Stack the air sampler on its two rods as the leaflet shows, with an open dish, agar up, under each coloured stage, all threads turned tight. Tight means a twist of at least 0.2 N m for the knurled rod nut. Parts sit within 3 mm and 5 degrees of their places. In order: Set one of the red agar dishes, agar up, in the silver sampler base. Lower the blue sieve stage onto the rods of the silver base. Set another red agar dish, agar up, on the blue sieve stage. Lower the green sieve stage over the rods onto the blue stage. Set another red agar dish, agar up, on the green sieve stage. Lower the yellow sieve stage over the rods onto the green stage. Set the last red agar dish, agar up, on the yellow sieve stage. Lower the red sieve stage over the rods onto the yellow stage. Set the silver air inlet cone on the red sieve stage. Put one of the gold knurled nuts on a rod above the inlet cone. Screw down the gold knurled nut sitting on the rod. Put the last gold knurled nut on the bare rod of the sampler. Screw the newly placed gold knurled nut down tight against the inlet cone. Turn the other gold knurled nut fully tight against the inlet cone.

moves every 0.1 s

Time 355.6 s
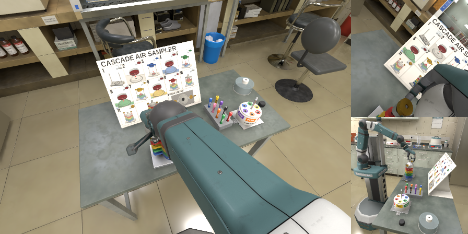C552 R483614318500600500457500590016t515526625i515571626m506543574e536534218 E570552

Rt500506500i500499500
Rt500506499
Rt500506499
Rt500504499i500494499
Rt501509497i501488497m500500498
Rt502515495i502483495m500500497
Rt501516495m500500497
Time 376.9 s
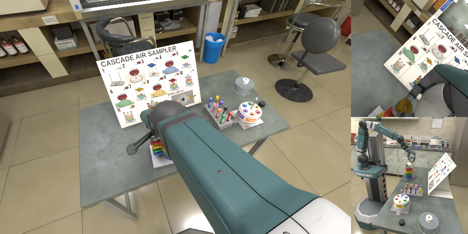C552 R483614318500600500457500590009t516530624i515566625m506543570e536534218 E570552

Rm500500497
Rm500500497
hold
Rm500500497
hold
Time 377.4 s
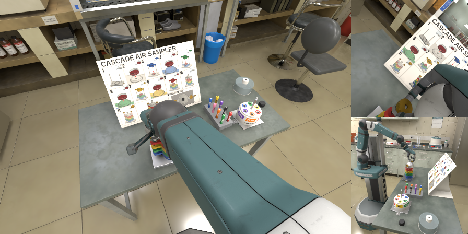C552 R483614318500600500457500590009t516530624i515566625m506543565e536534218 E570552

hold
Rm500501498
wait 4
Rt501512497i502488497m500500501
Rt500499500i500501500m500500502
Rt499495500i500505500m500500503
Rt495496500i505504500
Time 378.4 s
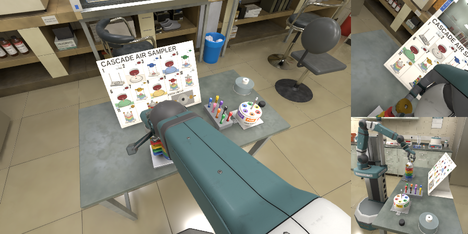C552 R483614318500600500457500590013t515528624i515568626m506544565e536534218 E570552

Rt489500500i511500500m500500502
Rt485505500i514495500m500500502
Rt487507500i512493500
Rt496509499i504491499m500500502
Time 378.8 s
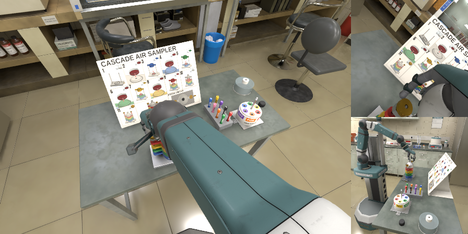C552 R483614318500600500457500590010t501530624i530566626m506544567e536534218 E570552

Rt506513499i496487498
Rt512516497i492484495
Rt514510499i493488496m500500501
hold
Rt514510498i493488495
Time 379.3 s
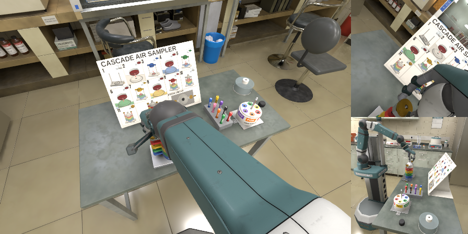C552 R483614318500600500456500590001t502536624i528560625m506544569e536534218 E570552

Rt514511497i493488495
Rt516512496i493488495
Rt517513495i494487494
Ri494486494
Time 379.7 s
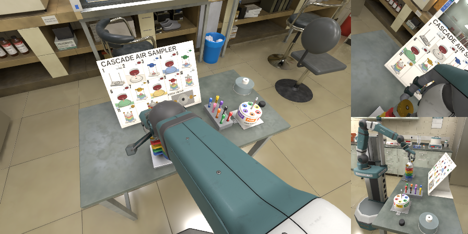C552 R483614318500600500456500590004t503534623i523563625m506544569e536534218 E570552

Rt517515495i494486495m500500501
Rt517516495i496485495
Rt513498501i496502500
Rt511495501i498504500
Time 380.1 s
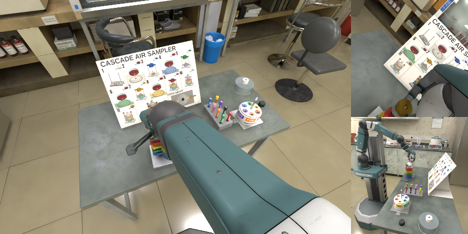C552 R483614318500600500456500590008t508532623i516566626m506544570e535534218 E570552

R500499499t510494501i498505500
Rt501497500i502503500
Rt491499500i508500500
R501500500t485504500i514496500
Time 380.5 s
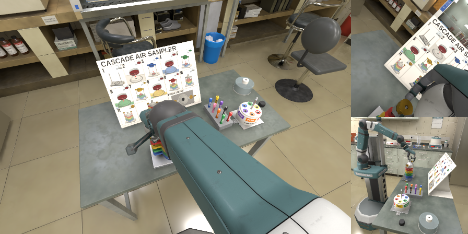C552 R483614318500600500456500590016t514526624i518570626m506544570e536534218 E570552

Rt484507500i514493500
Rt491509499i508492499
Rt502512499i500489498
Rt510515498i493485496
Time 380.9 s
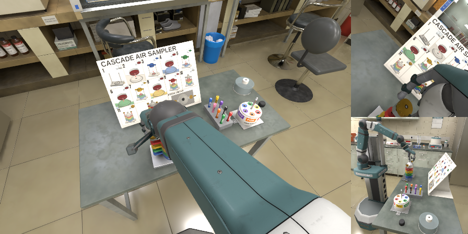C552 R483614318500600500457500590002t500535624i530561625m506544570e536534218 E570552

Rt512515497i492484495
Rt513510498i493488496
Rt514510498
Rt514511497i494488495
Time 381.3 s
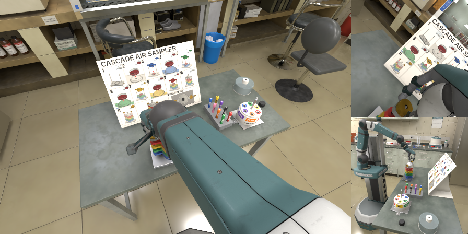C552 R483614318500600500457500590002t503535624i527561626m506544570e536534218 E570552

Rt514512496i493488495
Rt515513495i493487494
Rt515514495i493486495
Rt516515495
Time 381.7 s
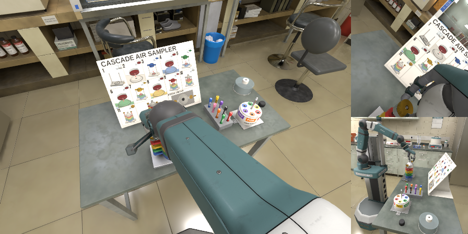C552 R483614318500600500456500590006t505533623i521564626m506544570e536534218 E570552

Ri496484495
hold
Rt510511497i500488496
Rt509501499i499498499
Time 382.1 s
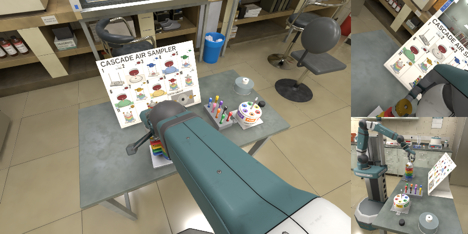C552 R483614318500600500456500590008t508532624i516565626m506544570e536534218 E570552

Rt510494501i499505500
hold
Rt504497500
Rt500498500
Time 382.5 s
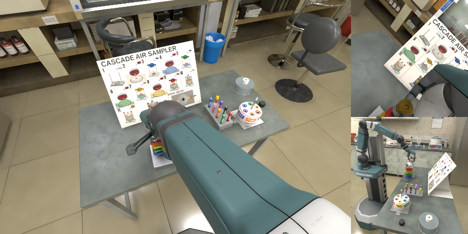C552 R483614318500600500456500590015t517527624i515570626m506544570e536534218 E570552

hold
Rt500501500
Rt499499500i500499500m500500502
Rt498498500m500499504
hold
Rt499504500i500493499
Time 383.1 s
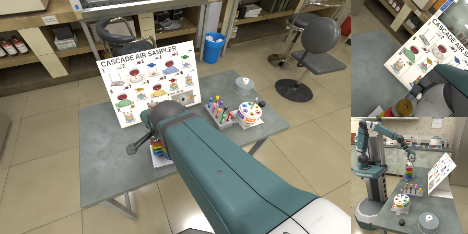C552 R483614318500600500457500590017t515524624i515570626m506543573e536534218 E570552

hold
Ri500496500
Rt500504500i500499500
Rt500502499i501495499
Rt501508498i502489497m500500498
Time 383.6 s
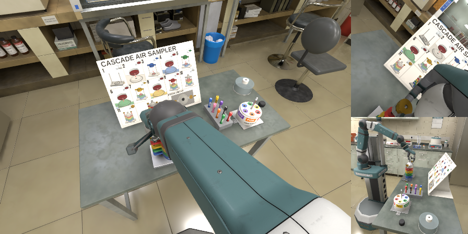C552 R483614318500600500457500590011t515529624i515567626m506543573e536534218 E570552

Rt501513496i502483495m500500497
Rt501514496i502483495m500500497
Rm500500497
Rt502514496m500500497
Rm500500497
Rm500500497
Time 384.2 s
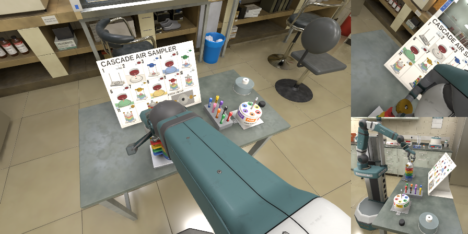C552 R483614318500600500456500590010t515530624i515566625m506543568e536534218 E570552

hold
Rm500500497
hold
hold
Rm500501498
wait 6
Rt501510497i502490497m500500501
Rt500497500i500503500m500500502
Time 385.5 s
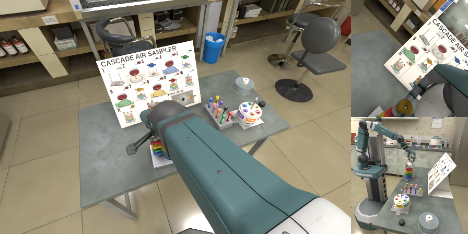C552 R483614318500600500456500590010t515530624i515566625m507544563e536534218 E570552

Rt498495500i501505500m500500503
Rt494497500i506503500m500500503
Rt488501500i512498500
Rt485506500i514494500m500500502
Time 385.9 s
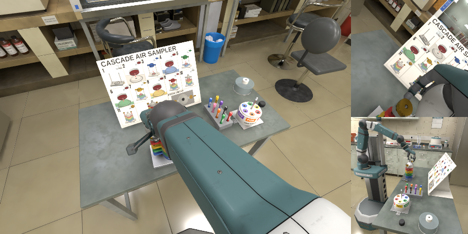C552 R483614318500600500457500590015t509527624i521570625m506544567e536534218 E570552

Rt489508500i510492500
Rt498510500i502491499m500500502
Rt508514499i495487497
Rt513516497i492484495
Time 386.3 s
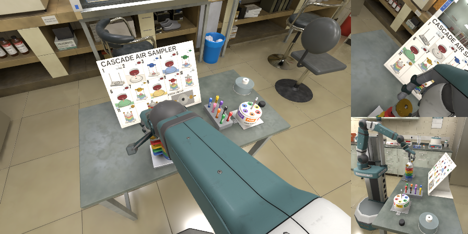C552 R483614318500600500457500590001t500536624i529561625m506544569e536534218 E570552

Rt514509499i494488496
Ri494488496m500500501
Rt513510498
Rt513511497i493487495
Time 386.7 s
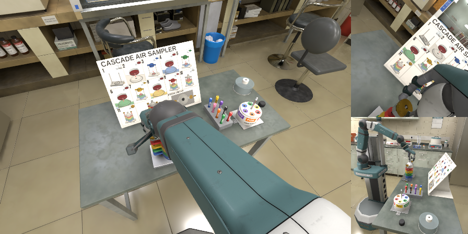C552 R483614318500600500456500590003t504535624i527561626m506544570e536534218 E570552

Rt514512496
Rt514513495i493487494
Rt515514494i494486494
hold
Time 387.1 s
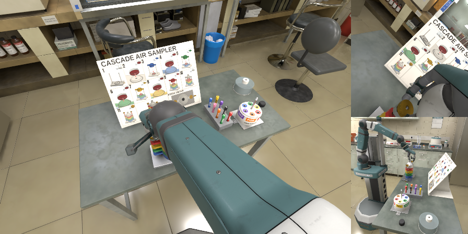C552 R483614318500600500456500590007t505532623i519565626m506544570e536534218 E570552

Rt515516495i497484495
Rt509497501i497501500
Rt507494501i498504500
R500499499t507494501i499505500
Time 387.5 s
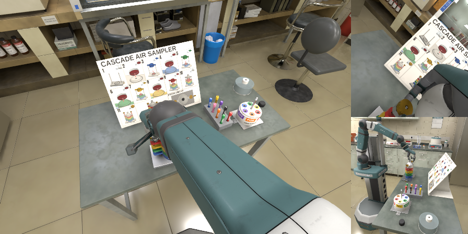C552 R483614318500600500456500590013t513528624i515568626m507544570e536534218 E570552

Rt498497500i503503500
R501500500t490500500i509499500
R501500500t486505500i514495500
Rt487508500i513493500
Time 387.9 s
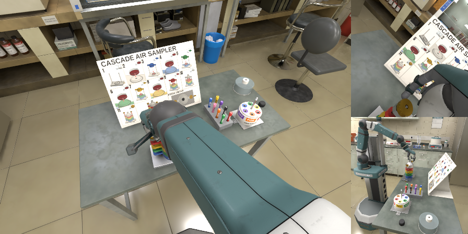C552 R483614318500600500457500590012t502528624i527567626m506544570e536534218 E570552

Rt495509499i506492499
Rt504512499i497488498
Rt511515498i492484496
Rt514510499i493487496
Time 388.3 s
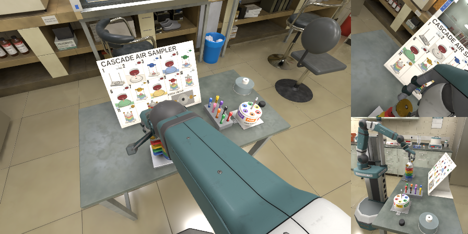C552 R483614318500600500457500590001t502536624i528561626m506544570e536534218 E570552

hold
Rt513510498i494488495
Rt513511497
Rt513512496i493487494
Rt514513495
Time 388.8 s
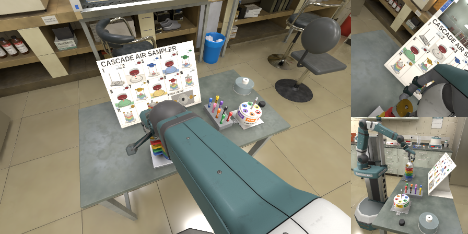C552 R483614318500600500456500590004t504534624i525562626m506544570e536534218 E570552

Rt515513495i494486494
Rt515514495i495485495
Rt515515495
Rt509498501i495501500
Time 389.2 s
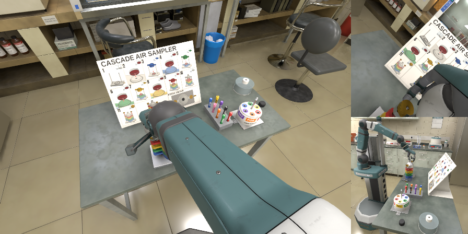C552 R483614318500600500456500590008t506532623i518565626m506544570e536534218 E570552

Rt508496501i497503500
Rt507494500i499505499
Rt501496500i502503500
Rt493499500i507501500
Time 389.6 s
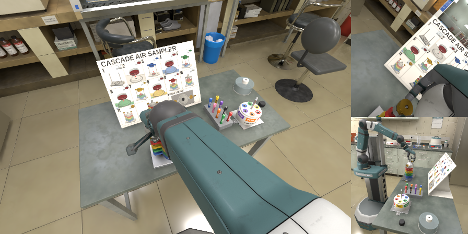C552 R483614318500600500456500590016t514526624i516570625m507544570e536534218 E570552

Rt487503500i512497500
Rt485507500i513493500
Rt491508500i509492500
Rt500511499i501490498
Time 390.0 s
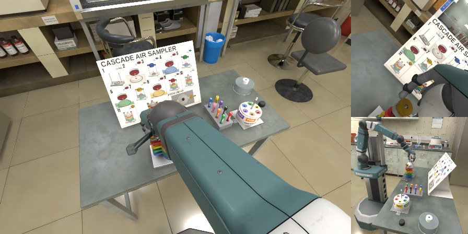C552 R483614318500600500457500590008t499531624i530564626m506544570e536534218 E570552

Rt509515498i494486496
Rt513516497i492484495
Rt514509499i494488496
Ri494488496
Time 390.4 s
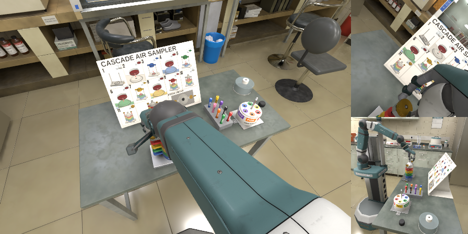C552 R483614318500600500457500590001t501537624i528561626m506544570e536534218 E570552

Rt514509498
Rt514510497i493487495
Rt515511496
Rt516511496i494486494
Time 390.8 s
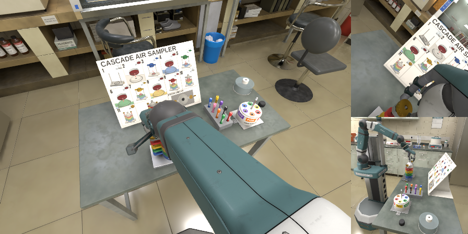C552 R483614318500600500456500590003t502536623i523563626m506544570e536534218 E570552

Rt517512496i495486494
hold
Ri497484495
Rt508497501i496502500
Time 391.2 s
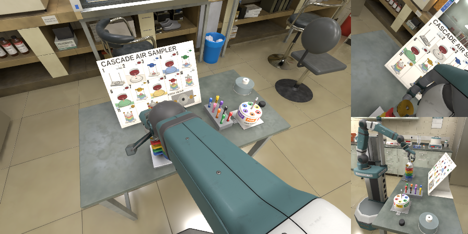C552 R483614318500600500456500590008t506532623i518565626m506544570e536534218 E570552

Rt507494501i497505500
Rt506494500i500505499
Rt498497500i505502500
Rt490501500i510498500
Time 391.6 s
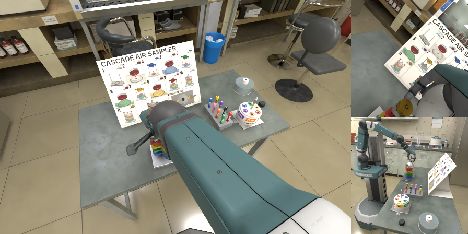C552 R483614318500600500456500590016t511526624i519570625m506544570e536534218 E570552

Rt486506500i512494500
Rt488508500i510493500
Rt497510499i504492499
Rt507513499i497488498
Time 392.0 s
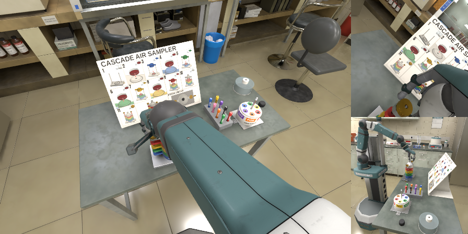C552 R483614318500600500457500590003t499535624i531562625m506544570e536534218 E570552

Rt512516497i492484495
Rt514509499i493487496
hold
Ri494488496
Rt513509498
Rt513510498
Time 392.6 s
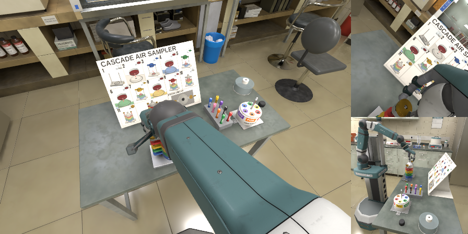C552 R483614318500600500456500590002t502536624i526562626m506544570e536534218 E570552

Rt514510498i495487495
Rt514510498i495487495
Rt515511497
Ri496487495
Rt504497501i499501500
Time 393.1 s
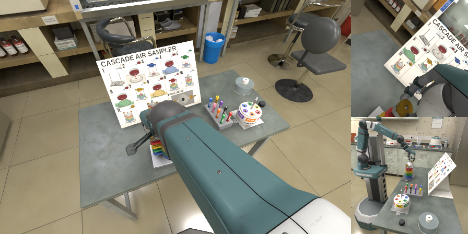C552 R483614318500600500456500590005t505533624i523564626m506544570e536534218 E570552

Rt500496500i501503499
Rt499495500i502504499
Rt498497500i503502500
Rt496500500i504500500
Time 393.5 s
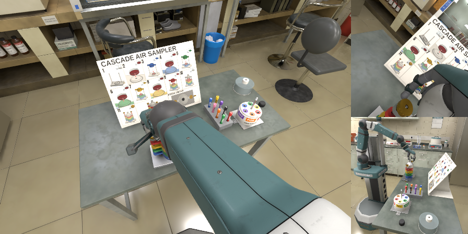C552 R483614318500600500456500590012t504529624i525567625m506544570e536534218 E570552

Rt494503500i505497500
Rt494505500i505495500
Rt498506500i502494500
Rt505510499i497491498
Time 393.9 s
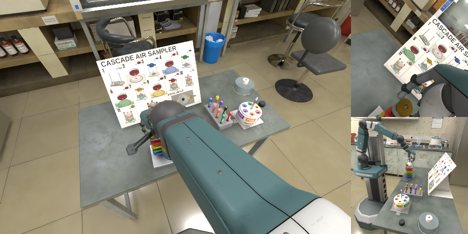C552 R483614318500600500457500590004t498534624i531562625m506544570e536534218 E570552

Rt512514498i493486496
Rt513514498i492484495
Rt514508499i494488496
Ri494488496
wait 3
Ri494488495
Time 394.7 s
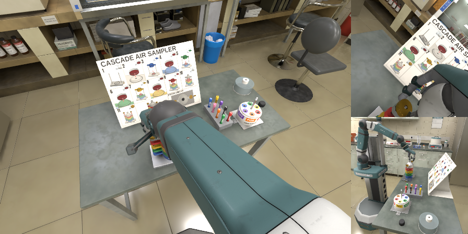C552 R483614318500600500456500590001t502536624i528561626m506544570e536534218 E570552

hold
R500500499t514510498
R501500499i496488496
Rt509510498i498489496
Rt503501500i502497499
Rt499495501i504503500
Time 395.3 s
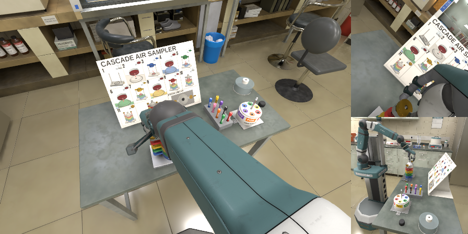C552 R483614318500600500456500590002t501536623i526562626m506544570e536534218 E570552

Rt500493501i501504500
Rt504492501i496506500
Rt509493500i491506500
Rt512495500i489504500
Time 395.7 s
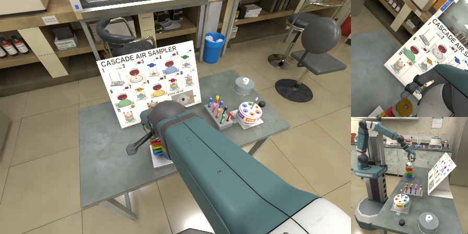C552 R483614318500600500457500590013t505528624i524569626m506544570e536534218 E570552

Rt499500500i501499500
Rt502499501i499499500m500500502
Rt505498500i497500500m500499504
Ri495501500
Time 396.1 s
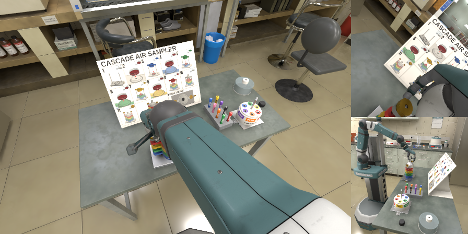C552 R483614318500600500457500590016t510526625i519569626m506544572e536534218 E570552

Rt505508500i496496500
Rt501506500i498495500
Ri499494500
Rt500502499i500495499
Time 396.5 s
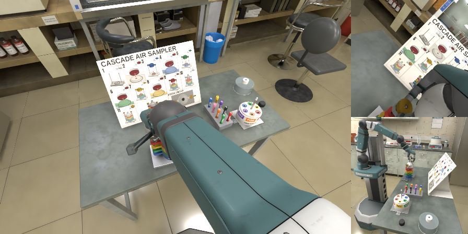C552 R483614318500600500457500590011t515529625i515567626m507543574e536534218 E570552

Rt501508497i501490497m500500499
Rt501515496i502484495m500500497
Rt502517495i503483495
Rm500500497
Rm500500497
Rm500500497
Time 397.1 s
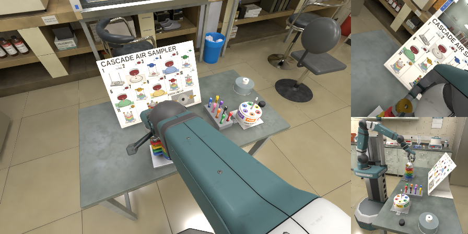C552 R483614318500600500457500590009t515531624i516566626m507543569e536534218 E570552

Rm500500497
hold
Rm500500497
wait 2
Rm500501498
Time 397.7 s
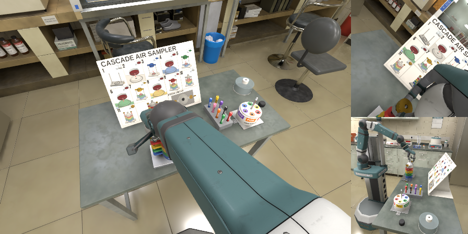C552 R483614318500600500457500590009t515531624i516566626m507544564e536534218 E570552

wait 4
Rt501510497i501490497m500500501
Rt500497500i500503500m500500502
Rt499495500i502505500m500500503
Rt493497500i506503500m500500503
Rt488502500i512498500
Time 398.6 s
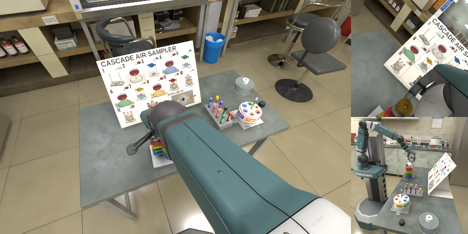C552 R483614318500600500457500590015t513527624i518570626m507544566e536534218 E570552

Rt485506500i513494500m500500502
Rt490508500i510492500
Rt499510500i502490499m500500502
Rt508514499i495487497
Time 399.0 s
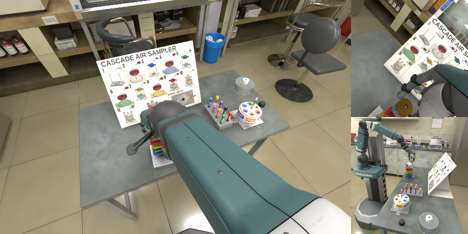C552 R483614318500600500457500590004t499534624i532562626m507544568e536534218 E570552

Rt513516497i492484495
Rt514510499i493488496m500500501
Ri493488496
Rt514509498i492488496
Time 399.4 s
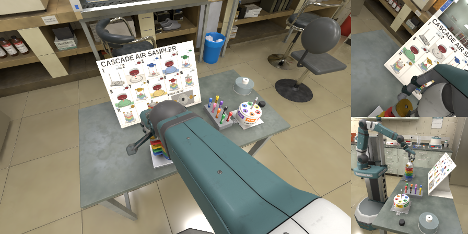C552 R483614318500600500456500590001t502536625i528561626m507544570e536534218 E570552

Rt515511497i492488495
Rt515512495i493487494
Rt515514495i494486494
Rt515515494i494485494
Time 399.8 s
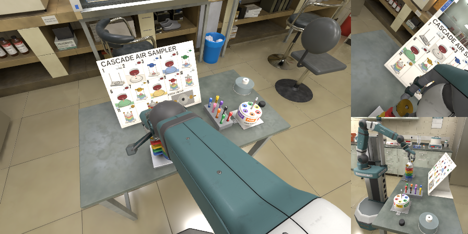C552 R483614318500600500456500590006t506533624i522564626m507544570e536534218 E570552

hold
Rt514517495
Rt509499500i496501500
Rt509496500i498504500m500500501
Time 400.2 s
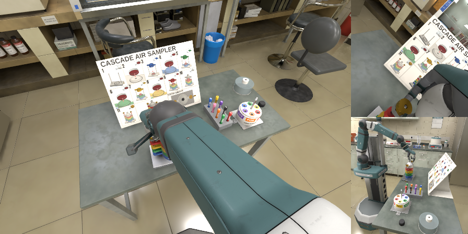C552 R483614318500600500456500590011t511530624i516567626m507544570e535534218 E570552

Rt507495500i499505500
R500500500t499497500i503503500
Rt490500500i510500500
Rt484505500i514495500
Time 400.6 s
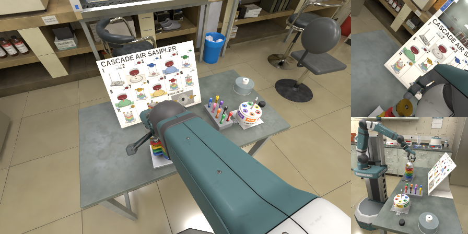C552 R483614318500600500456500590015t510527624i522570626m507544571e536534218 E570552

R501499500t485508500i513492500
Rt493510500i506491500
Rt504513499i498488498
R500500500t512516498i492485496
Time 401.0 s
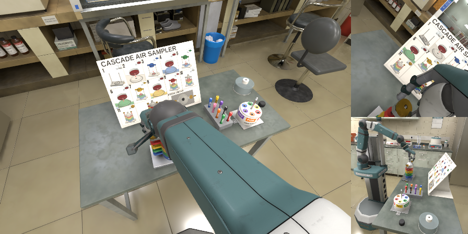C552 R483614318500600500457500590000t501537624i530560626m507544571e536534218 E570552

Rt515510499
hold
Rt515509498i494488495
Ri493487495
Rt515512496i493487494
